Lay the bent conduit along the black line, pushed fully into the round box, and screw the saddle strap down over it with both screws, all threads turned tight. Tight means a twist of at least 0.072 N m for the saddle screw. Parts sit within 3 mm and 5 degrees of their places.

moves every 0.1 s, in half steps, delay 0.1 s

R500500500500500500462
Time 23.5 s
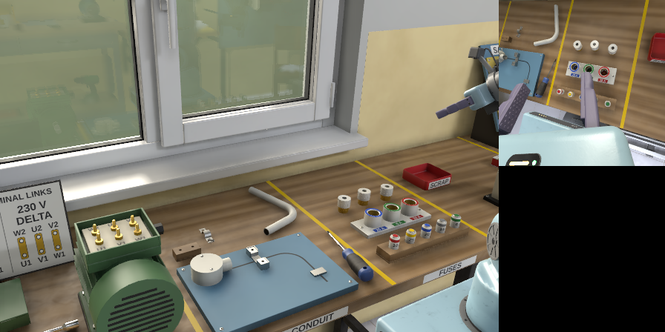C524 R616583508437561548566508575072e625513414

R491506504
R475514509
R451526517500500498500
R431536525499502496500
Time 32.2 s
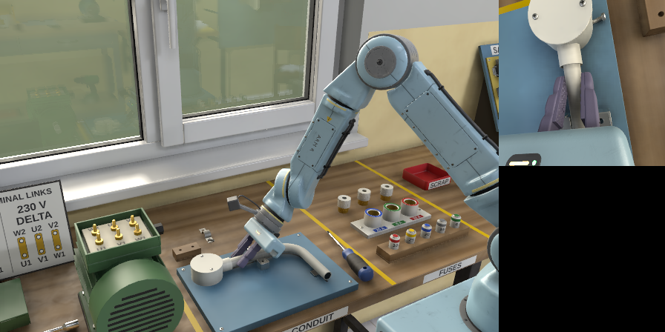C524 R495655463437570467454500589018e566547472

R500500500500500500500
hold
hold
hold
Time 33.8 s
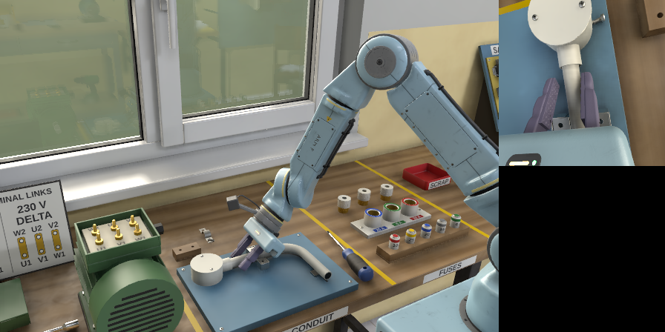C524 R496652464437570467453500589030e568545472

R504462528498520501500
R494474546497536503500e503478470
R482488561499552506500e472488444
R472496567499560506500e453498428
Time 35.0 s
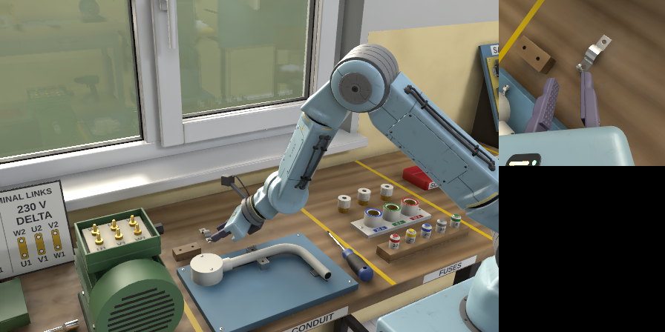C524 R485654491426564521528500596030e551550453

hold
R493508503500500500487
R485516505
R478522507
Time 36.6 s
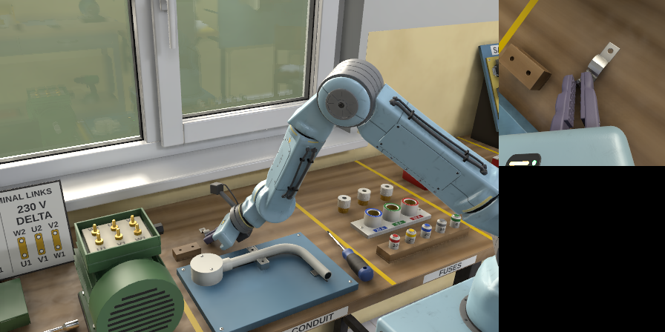C524 R479660493426564521527500596008e546557454

hold
R501502502
R501490502
R503476503500496500500
R518474502500478500500
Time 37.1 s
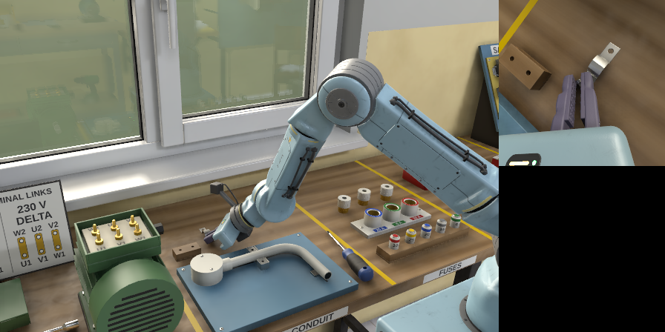C524 R479659493426564521527500596008e548555454

R534482502500460500500
R542490504500452502500
R543498502500448502500e557500589
R541502501498450500500e561508592
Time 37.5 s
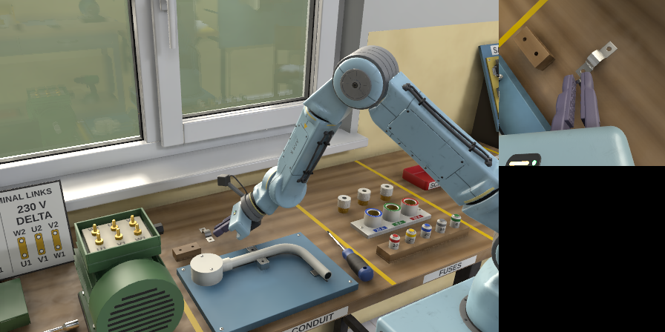C524 R486655493423564499499500600008e559552470

R535506500498456500500e550514575
R523508499500466502500e528516548
R509508498500480500500e509512523
R502504499
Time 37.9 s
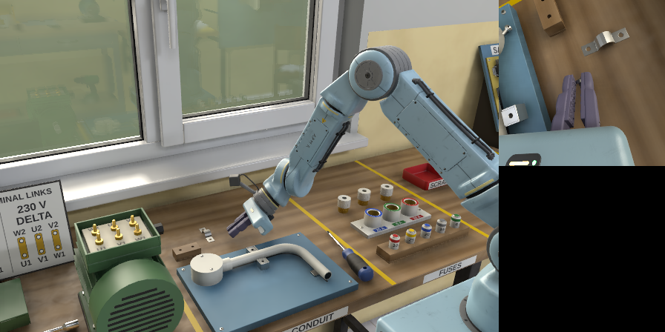C524 R492656493426563476469500595008e566555482

hold
hold
hold
R500502500500504500500
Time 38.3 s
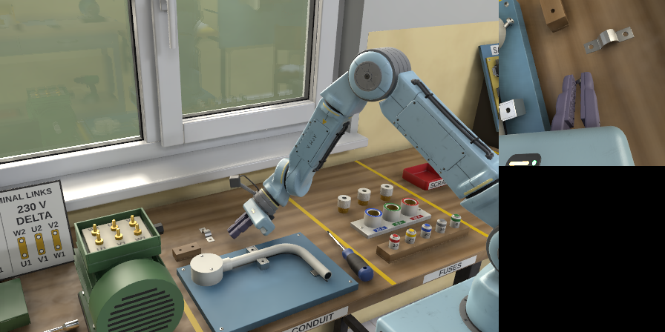C524 R492657493427563476469500595008e566555482

R500508502500510502500
R500510502500514502500
R500512502500514500500
R500510502500514500500
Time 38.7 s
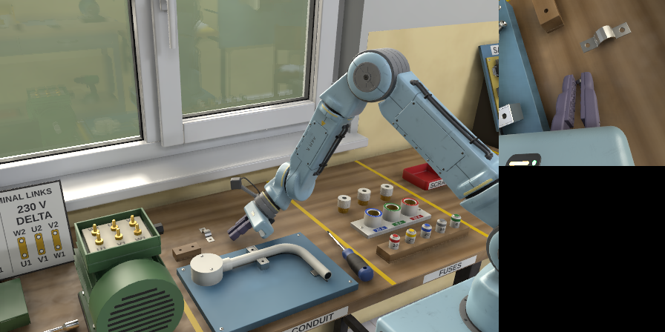C524 R492659493424563482477500597008e565556481

R501510502500512500500
R502508500500508500500
hold
R500504500
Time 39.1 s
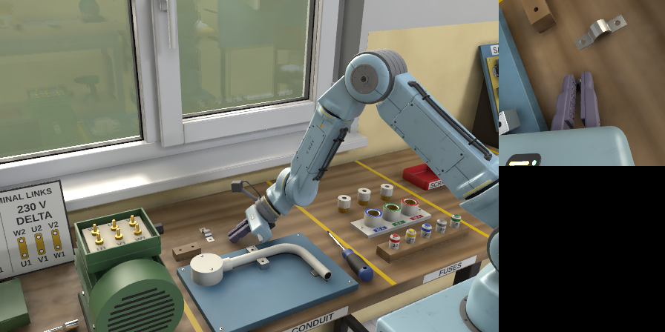C524 R492660493423563487483500599008e564556480

R500500500
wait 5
R500500500500500500510
hold
hold
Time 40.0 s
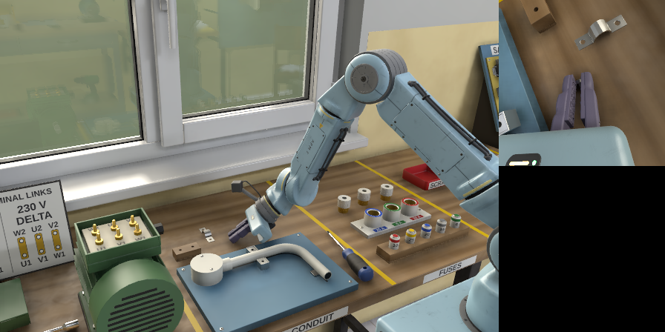C524 R492660493423563487483500599017e564556480

hold
hold
R500498502
R503488503
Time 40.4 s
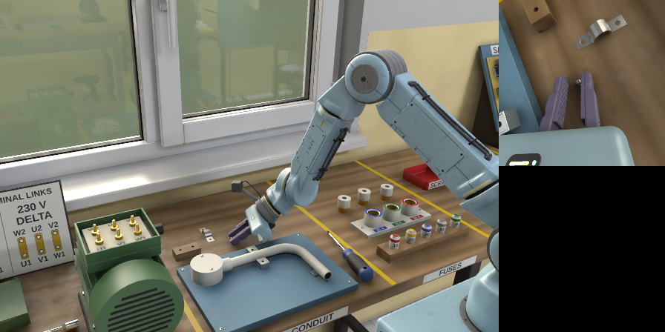C524 R492660493423563487483500599018e564556480

R510474502
R502466509500494498500
R482468523501482496500
R465476535501474494500e487514503
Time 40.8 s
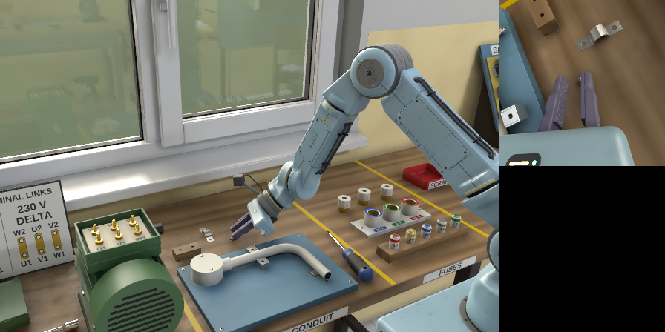C524 R491654496425564483477500597018e567553480

R454490541502468492500e464534498
R449504533504470493500
R462512524503478495500
R475510509503488497500
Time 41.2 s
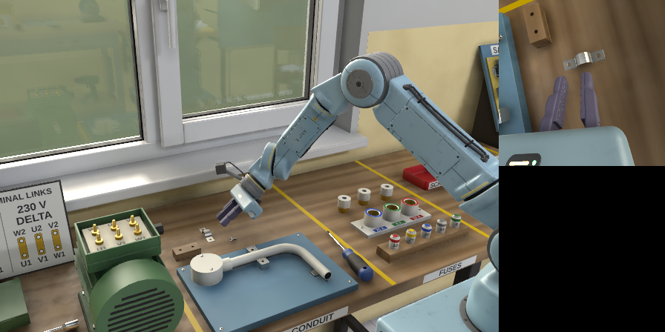C524 R482653503433568469458500591018e560561481

R487506501
hold
hold
R500500500
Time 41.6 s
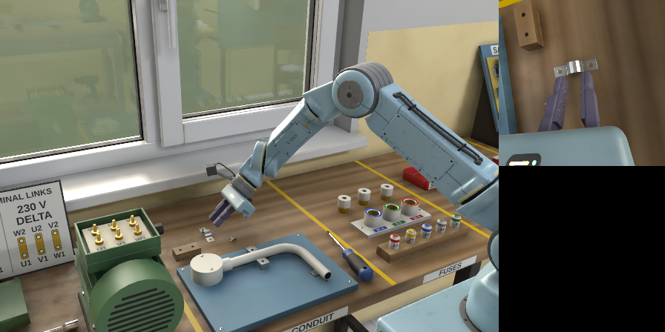C524 R480654504434568468457500590018e558563481

R500500500500500500513
hold
hold
hold
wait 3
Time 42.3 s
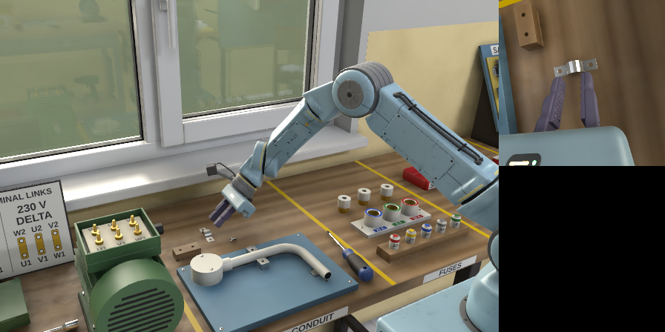C524 R480654504434568468457500590031e558563481

hold
R494504499500498500500
R482516496498496500500
R474524490498496500500
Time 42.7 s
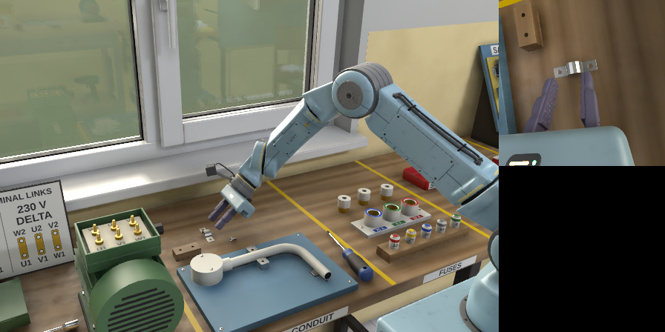C524 R478656503435568467455501589031e557565481

R475526486
R480520487
R491512494
R498502500
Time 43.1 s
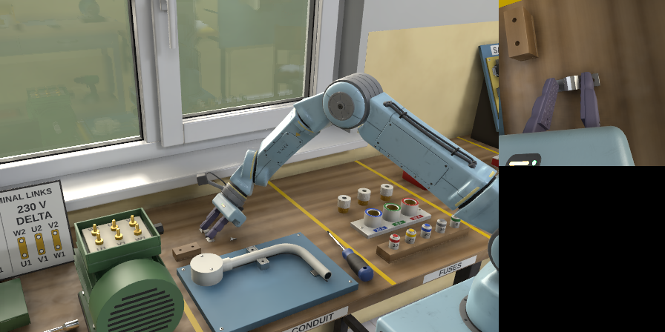C524 R474660501435568466454501589031e554569481

R500500500
hold
R500500500500498500490
hold
hold
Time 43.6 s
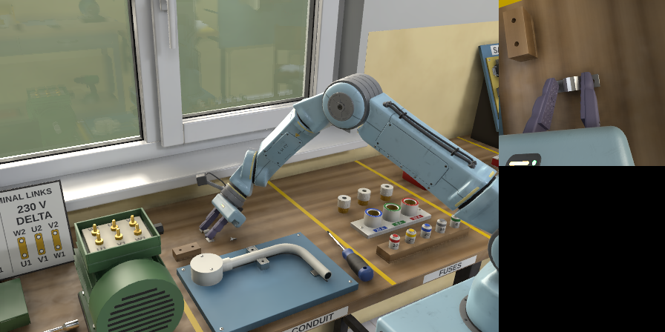C524 R474660501435568466454500589024e554569481

hold
R500494500
R500476500
R510456494
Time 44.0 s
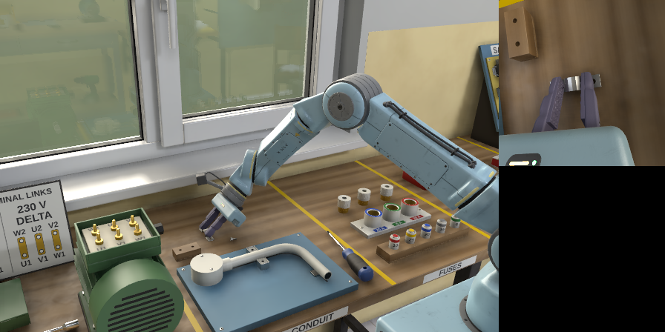C524 R474658501435568466454501589023e554568480

R531442481
R555444466
R577458450
R590474441
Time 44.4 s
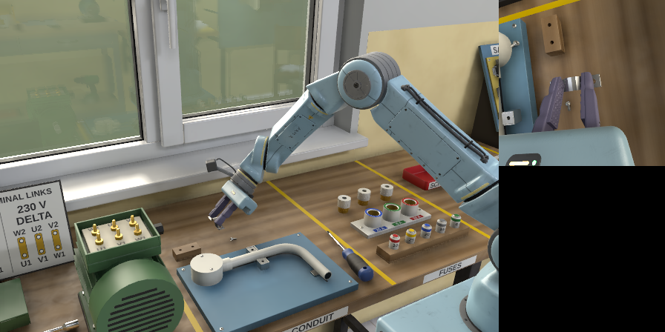C524 R488646492435568466454500589023e563553476

R593488435500498500500
R592498433
R587504434
R572510439500498500500
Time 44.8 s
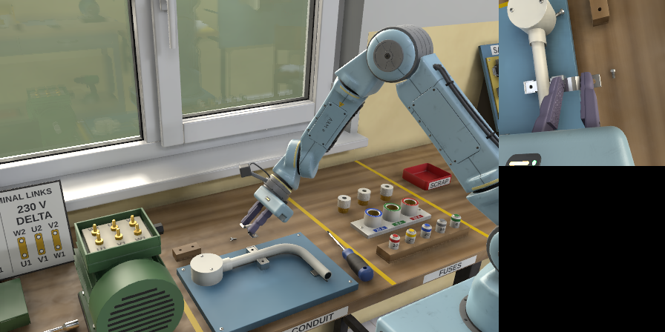C524 R507645478435568466453500588023e574541473

R540516452
R513518470
R503510486
hold
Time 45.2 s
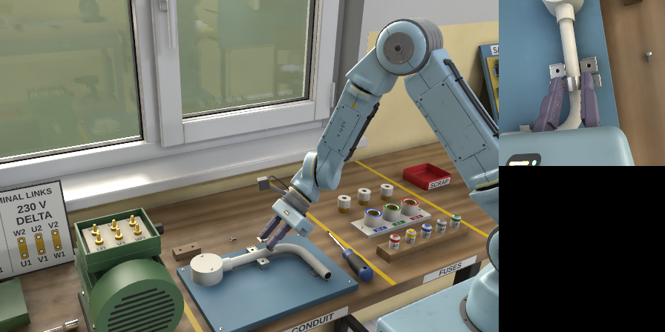C524 R511648472435568465453500588023e575540472

R500500500
hold
hold
R491502494
R482504490498500500500
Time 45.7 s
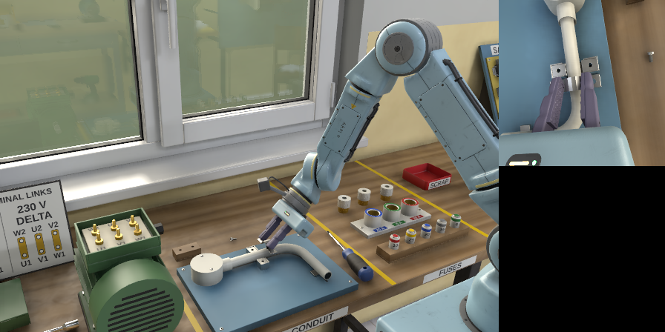C524 R509648472436568465452500588023e574540472

R476508486
R478510487
R484514490
R493516496
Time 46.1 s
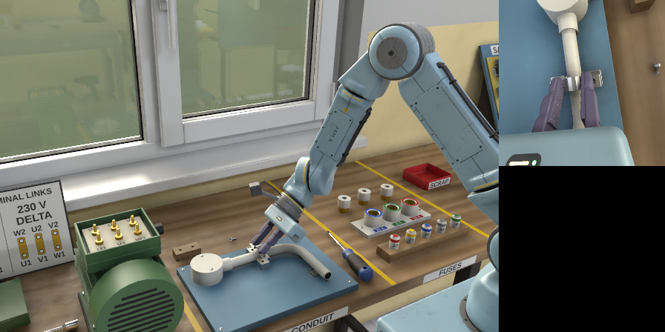C524 R506650469436568465452501588023e571542471

R498512500
R500506500
R500504500
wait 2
R500500500
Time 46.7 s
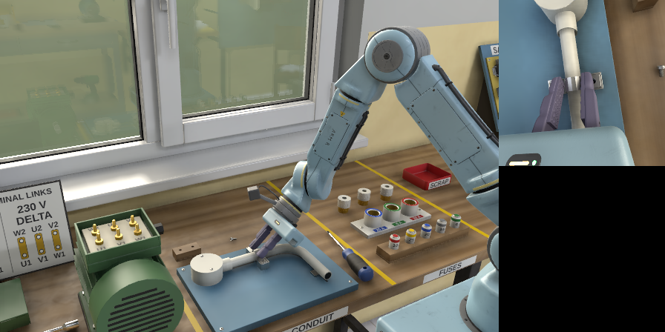C524 R505652469436568465453501588023e570544472

hold
hold
hold
R500500500500500500506
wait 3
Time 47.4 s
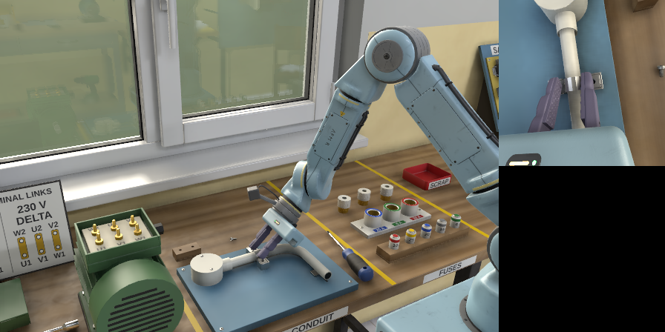C524 R505652469436568465453501588029e570543472

hold
R500502502
R501498504
R505482505
R503470505500494500500
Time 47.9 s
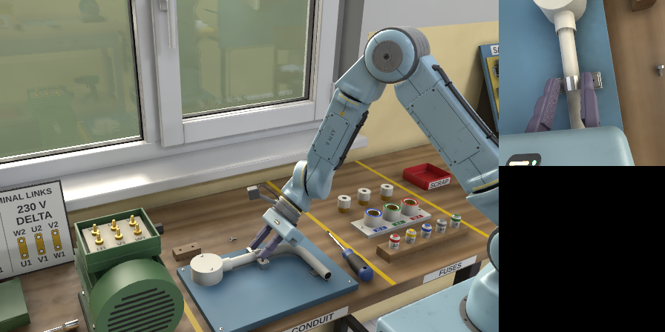C524 R506650470436568465453501588029e571543472

R487472505500476500500e496496491
R468478505500460500500e474512490
R454486502500448500500e450532486
R445490499500438500500e437548489
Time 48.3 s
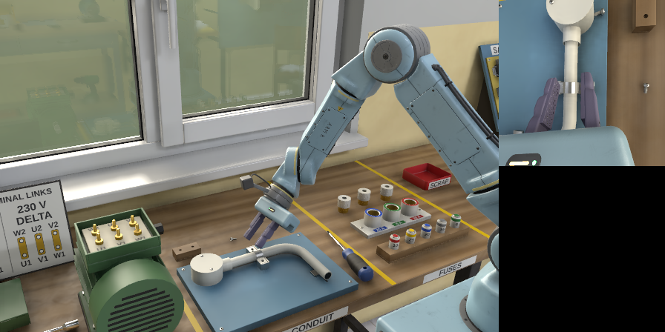C524 R500645471447567449431501573029e566545469

R441498497500434498500e437562504
R445500498502438499500
R449502500502440500500
R451502499500446502500
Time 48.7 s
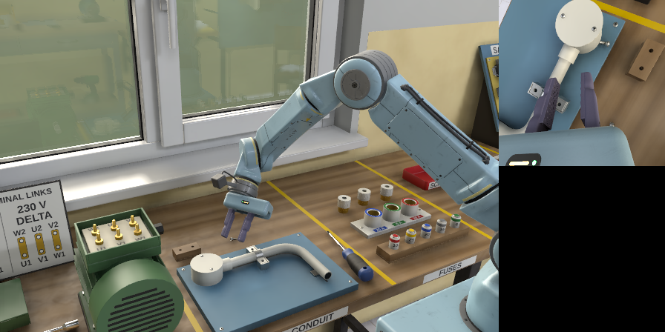C524 R488645471476568431406501533029e554559472

R453504499500450500500
R457504498500454500500
R466506498500462500500
R472506496500468502500
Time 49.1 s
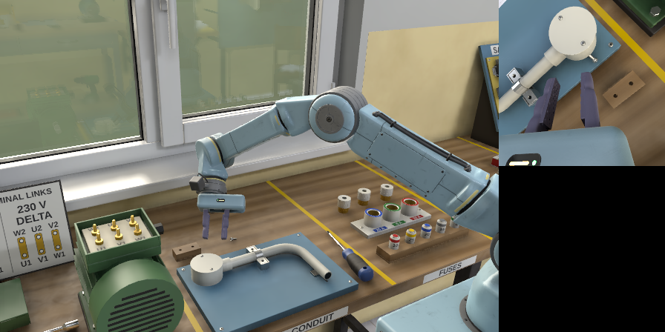C524 R479646471501568427400501499029e544577474

R475506494500472502500
R476508497500474500500
R479510495500474500500
R482516490500476502500
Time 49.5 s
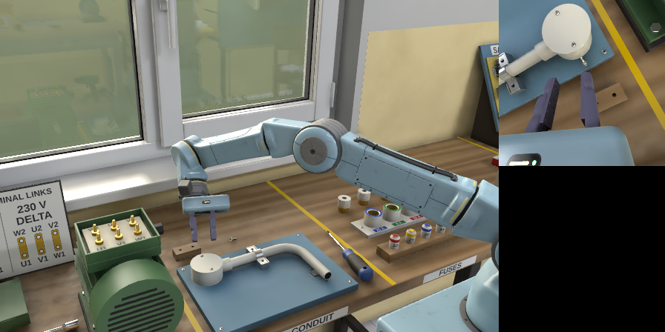C524 R473648470518568429403500476029e537595472

R485520484500480502500
R493514488500488500500
hold
hold
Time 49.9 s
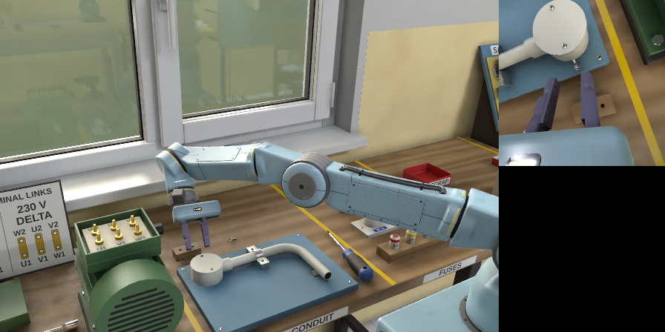C524 R472650468523568430405500469029e533607469

hold
R503512488500492500489
R507522479500482500500
R510528476500484500500
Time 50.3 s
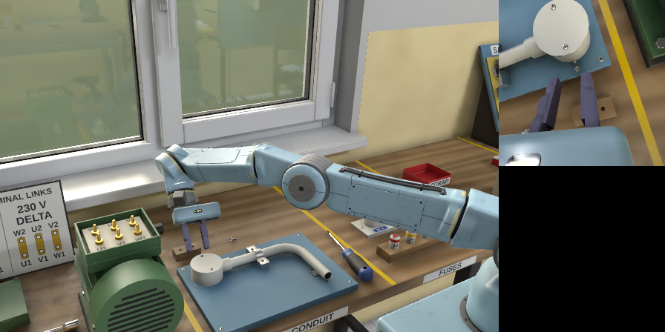C524 R472653466527568432407500463018e532609467

R511524480500492500500
R511514488500496500500
R507506497
R504502501
